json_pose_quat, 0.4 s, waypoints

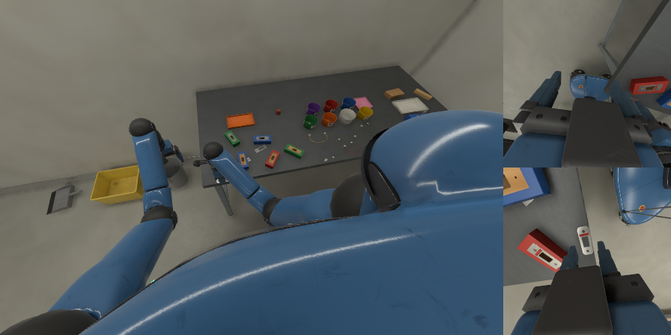R 480 -37 45, 1 0 -100, -97 22 -1, 39. L 605 160 125, 0 0 -100, 0 -100 0, 94. Camera 91 -26 788, 45 -19 -87, -40 -92 0
{"right": {"position": [0.480, -0.037, 0.045], "rotation": [0.004, -0.623, 0.783, -0.003], "gripper": 0.039}, "left": {"position": [0.605, 0.160, 0.125], "rotation": [0.000, 1.000, 0.000, 0.000], "gripper": 0.094}}

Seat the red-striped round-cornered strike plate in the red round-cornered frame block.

{"right": {"position": [0.480, -0.037, 0.009], "rotation": [0.006, -0.623, 0.782, -0.007]}}
